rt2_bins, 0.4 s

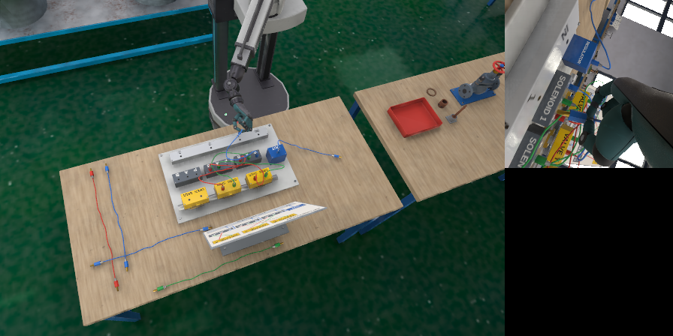R 649 -353 927, 74 -60 -32, 64 76 6, 0, tips 17 39 104, 22 56 103, 7 33 70, -8 29 64, -17 31 56. Base. Camera 1405 -709 2276, -38 23 -90, 35 93 9

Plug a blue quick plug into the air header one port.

0 129 127 121 130 129 129 255 127 124 130 127 131 131 128 128 128 128 128 128 128 128 128 128 128 128
